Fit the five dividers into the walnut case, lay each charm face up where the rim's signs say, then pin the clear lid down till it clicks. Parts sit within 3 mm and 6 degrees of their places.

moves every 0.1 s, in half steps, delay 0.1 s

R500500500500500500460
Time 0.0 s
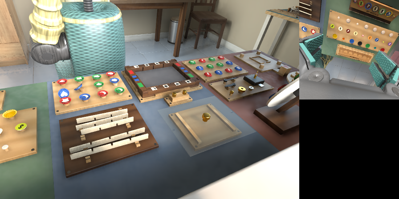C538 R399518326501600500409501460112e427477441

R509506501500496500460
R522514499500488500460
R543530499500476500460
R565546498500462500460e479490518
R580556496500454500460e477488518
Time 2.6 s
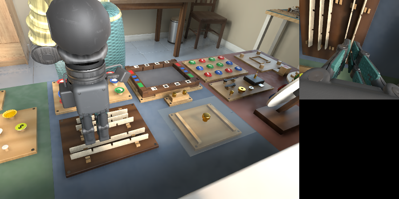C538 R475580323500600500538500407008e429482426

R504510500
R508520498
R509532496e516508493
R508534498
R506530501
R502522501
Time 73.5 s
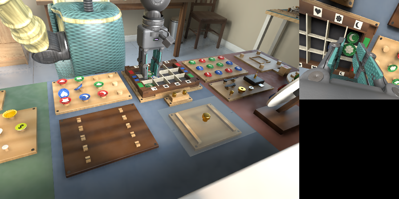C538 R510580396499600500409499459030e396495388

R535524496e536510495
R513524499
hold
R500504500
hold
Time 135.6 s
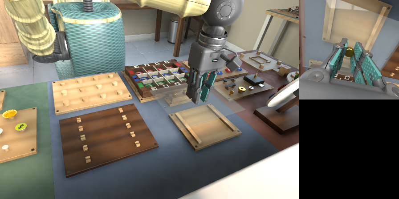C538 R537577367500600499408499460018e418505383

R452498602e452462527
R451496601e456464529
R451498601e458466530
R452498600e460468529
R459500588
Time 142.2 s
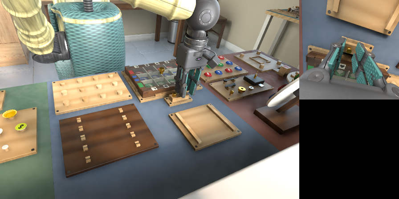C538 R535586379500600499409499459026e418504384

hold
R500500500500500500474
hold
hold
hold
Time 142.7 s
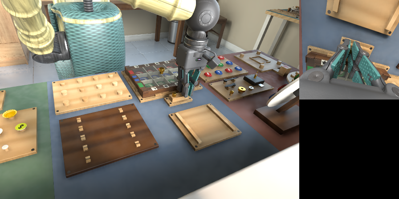C538 R535586379500600500409500459006e418504384

hold
hold
hold
hold
R500486500
R501470503
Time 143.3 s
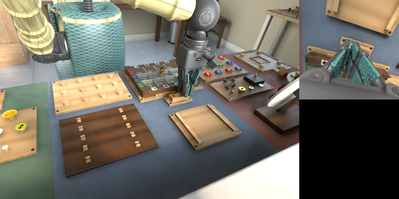C538 R535586379500600500409500459005e418504384

R500460507
R503460514
R506474535e503488514
R509490560e510488518
R513500581e515482528
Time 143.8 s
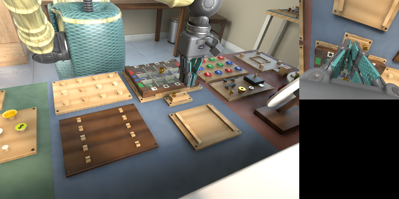C538 R536577385500600499409500459005e418500388

R514500594e518478535
R515500599e522478537
R515500597e523482538
R512498586e521484534
R510500570e518488528
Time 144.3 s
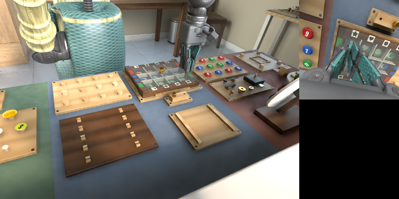C538 R540578410500600499409499459005e424494399

R507506545
R504512524
R500508507
hold
R501500498
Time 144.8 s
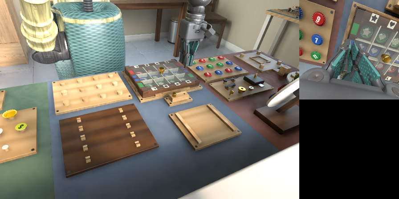C538 R541579418500600499409500459005e426494401

hold
R500500500
hold
R500502500
R501504498
R501508498
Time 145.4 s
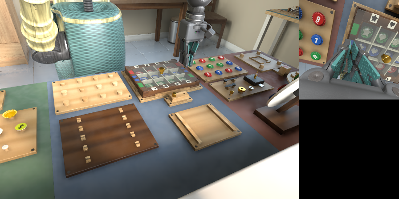C538 R541580418500600499409500459005e426494401

R500508500
R502508501
R502506501
R500508500
R500510500
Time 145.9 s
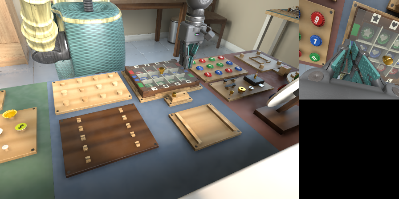C538 R541581418500600500409500459005e427494401

R500510500
hold
hold
hold
hold
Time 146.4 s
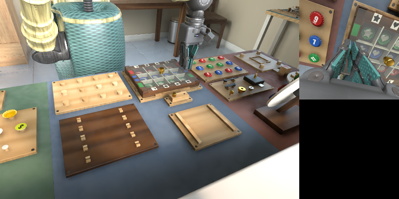C538 R541582418500600500409500459005e427494401

R500508500
R500512500
R500516500
R500518500
R500520500
R500522500
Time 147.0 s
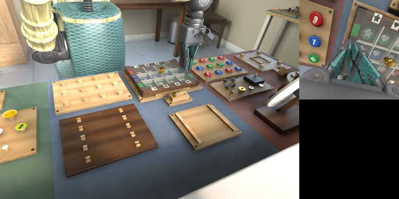C538 R541583418500600499409500459005e427494401

R500522500
hold
hold
R500514500
hold
R500506500e501506491
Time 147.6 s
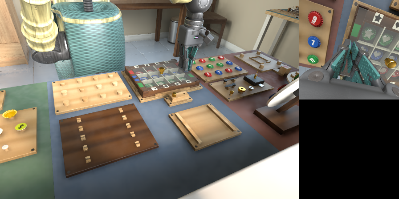C538 R541584418500600499409500459005e427494401

R500500500e500504493
R500498500
hold
hold
R500498500500500500520
hold
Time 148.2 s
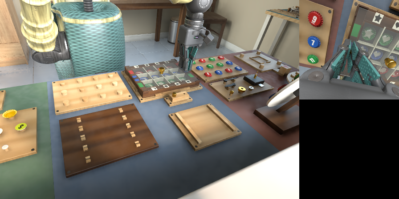C538 R541584418500600500409500459005e427495400

hold
hold
hold
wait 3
R498486496
R496472488
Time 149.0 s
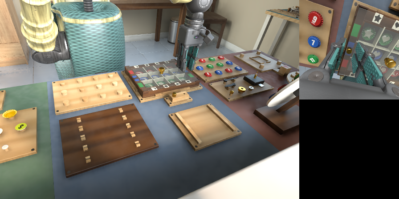C538 R541583418500600500409500459026e427494400

R488474466
R481484441
R472494416e462516459
R465498405e457520452
R463502397e456520453
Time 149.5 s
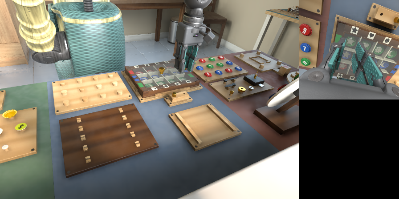C538 R535579401500600500409500459026e418497393

R464500399500500500500e459518460
R467500406e463518465
R469500417e469518471
R479500440
R488500462
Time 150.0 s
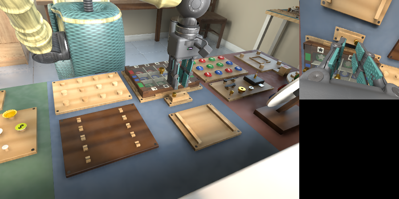C538 R527579377500600501409501459026e409502384

R495498485
hold
hold
hold
R500510500
R500520500
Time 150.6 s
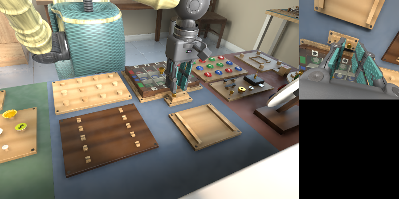C538 R526579375500600500409500459026e408502383

R500526500
R499526502
R499524502e504508490
R500518500e504508490
R500510500
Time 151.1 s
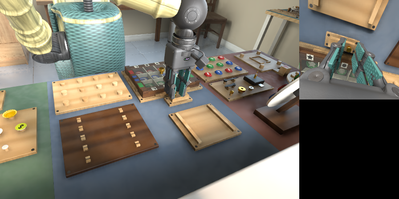C538 R526585375500600500409500459026e409503382

hold
hold
R500498500500500500474
hold
hold
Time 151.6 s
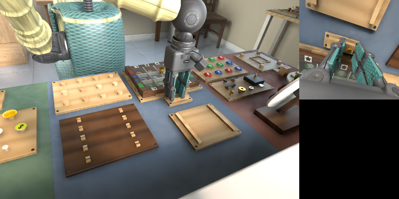C538 R526586375500600500409500459021e409503382

hold
hold
hold
R500486500
R500472500
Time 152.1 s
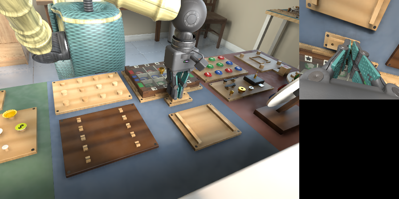C538 R526586375500600500409500459006e409503382

R495460504
R489462510e485488509
R471472520e470488507
R452490531e454484509
R435498544e439480511
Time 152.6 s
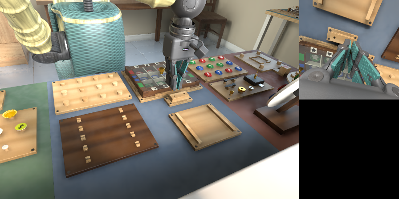C538 R522578378500600500409500459006e402499385

R422498553e428478514
R418498555e424480516
R419500553e426484517
R430500548e436488516
R442500539e448492512
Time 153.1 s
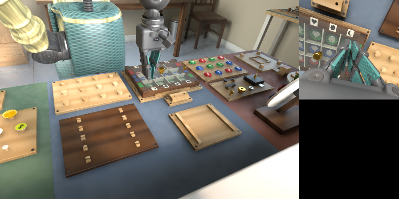C538 R501578392501600499409500459006e382494389

R462506526e468498506
R482512514
R494508506
hold
hold
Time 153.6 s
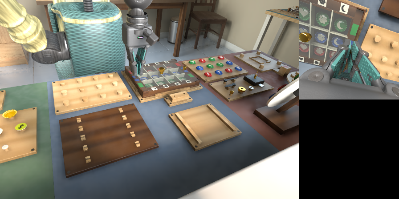C538 R494579397500600500409500459006e377494390

R501500498
hold
hold
R499504502
R499508502
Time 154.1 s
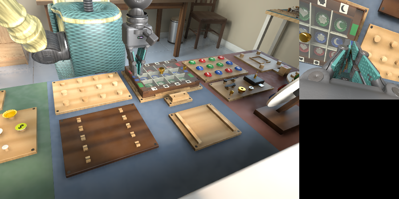C538 R494580397500600500409500459006e377494390

R499508502
R500508500
R500508500
R502508501
R500510500
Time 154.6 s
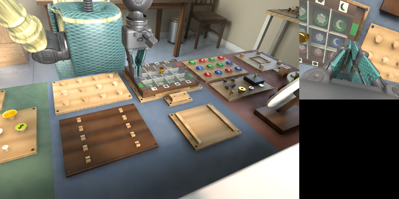C538 R494581397500600500409500459006e378494390

R500510500
R500508500
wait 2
R500508500
R500512500
R500516500
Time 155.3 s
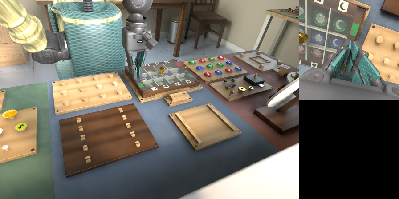C538 R494583397500600500409500459006e378494390

R500518500
R500518500
R500516500
hold
hold
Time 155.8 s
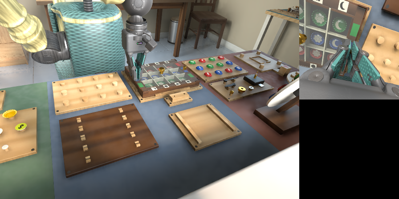C538 R494584397500600500409500459005e378494390

R500508500e503506492
R500502500
R500498500
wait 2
R500498500500500500520
hold
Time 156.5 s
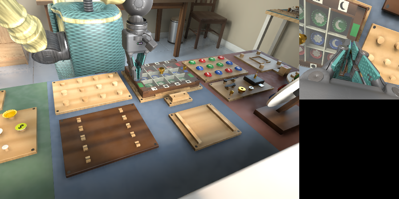C538 R494584397500600500409500459005e378494389

hold
hold
hold
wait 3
R500488500
R500472500500500500540
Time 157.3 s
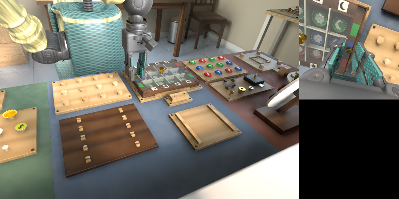C538 R494583397500600500409500459026e378494389

R494450501500500500540e485494512
R488436504500500500540e476492516
R472426506500500500540e461490520
R460424511499500502540e450490523
R456430510500500500532e450492520
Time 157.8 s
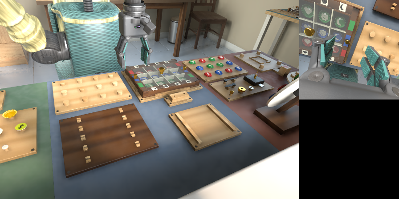C538 R489568398500600500409500459088e369492394

R461444509e456494517
R473462505e471498512
R485478505e486500508
R494488501
hold
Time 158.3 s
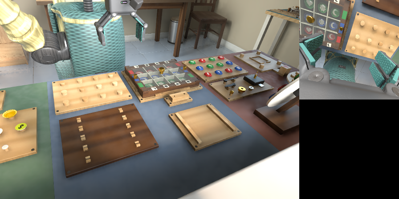C538 R482556400500600500409500459112e362491397

R500500500
hold
hold
hold
hold
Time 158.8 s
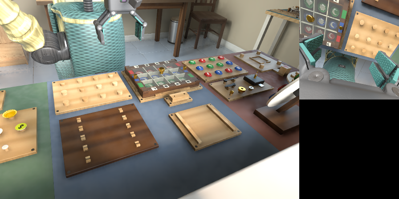C538 R481556400500600500409500459112e362491397

hold
hold
hold
hold
hold
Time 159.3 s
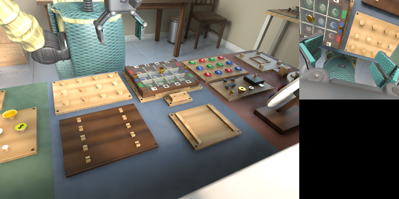C538 R481556400500600500409500459112e362491397

done
